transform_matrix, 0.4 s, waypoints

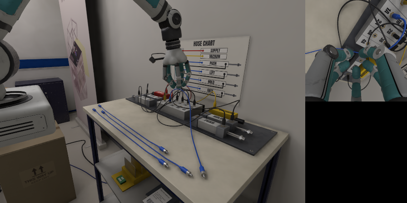R 644 -76 184, 16 -6 -98, 92 -35 17, 28, tips 0 -22 147, 21 -7 147, 13 17 147, -12 18 147, -21 -7 147. Base. Camera 130 -552 324, 59 75 -30, 79 -62 -1
matrix: 0.354 0.921 0.163 0.644 0.935 -0.348 -0.063 -0.076 -0.001 0.175 -0.985 0.184; gripper: 0.028; thumb: 0.000 -0.022 0.147; index: 0.021 -0.007 0.147; middle: 0.013 0.017 0.147; ring: -0.012 0.018 0.147; little: -0.021 -0.007 0.147
base: 0.000 0.000 0.000

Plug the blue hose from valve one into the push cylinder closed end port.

matrix: -0.102 0.995 0.022 0.584 0.995 0.102 -0.003 -0.172 -0.005 0.022 -1.000 0.165; gripper: 0.027; thumb: 0.000 -0.023 0.147; middle: 0.012 0.016 0.147
